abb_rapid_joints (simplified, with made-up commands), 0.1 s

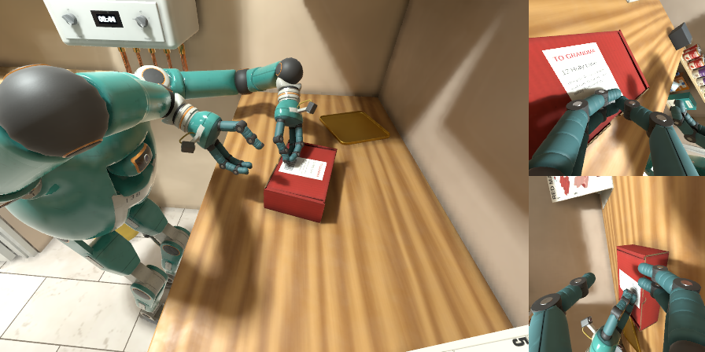R joints 147 39 -92 129 -123 102 124, 486 6 151, 91 -6 -41, -41 2 -91, 60, tips 0 -39 145, 12 37 147, -12 38 147. L joints 83 66 -32 101 105 -71 110, 557 103 94, 18 -72 -67, -56 -64 53, 0, tips 0 6 145, 12 -2 146, -12 -3 146. Torso joints 389. Base. Camera 637 -420 492, -20 72 -66, 96 27 1
T_ROB_R: MoveAbsJ [146.5,39.1,-92.2,129.4,-123.3,101.8,123.8], v10, fine, tool0;
T_ROB_R: g_MoveTo 59.7;
T_ROB_R: Set_thumb [0.0,-39.1,145.2];
T_ROB_R: Set_index [11.5,37.5,146.7];
T_ROB_R: Set_middle [-11.5,37.9,146.9];
T_ROB_L: MoveAbsJ [83.5,66.0,-31.5,101.0,105.5,-70.7,110.3], v10, fine, tool0;
T_ROB_L: g_MoveTo 0.0;
T_ROB_L: Set_thumb [0.0,6.2,144.6];
T_ROB_L: Set_index [11.5,-2.3,146.2];
T_ROB_L: Set_middle [-11.5,-3.5,145.6];
Set_torso [388.6];
Set_base [0.0,0.0,0.0];

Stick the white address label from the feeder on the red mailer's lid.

T_ROB_R: MoveAbsJ [146.5,39.1,-92.2,129.4,-123.3,101.8,123.9], v10, fine, tool0;
T_ROB_R: g_MoveTo 60.0;
T_ROB_R: Set_thumb [0.0,-39.4,145.2];
T_ROB_R: Set_index [11.5,37.8,146.8];
T_ROB_R: Set_middle [-11.5,38.3,146.9];
T_ROB_L: MoveAbsJ [85.0,66.1,-31.0,100.3,106.2,-72.0,110.9], v150, fine, tool0;
T_ROB_L: Set_thumb [0.0,4.6,144.2];
T_ROB_L: Set_index [11.5,-1.6,145.9];
T_ROB_L: Set_middle [-11.5,-3.3,145.5];
Set_base [0.0,0.2,0.0];
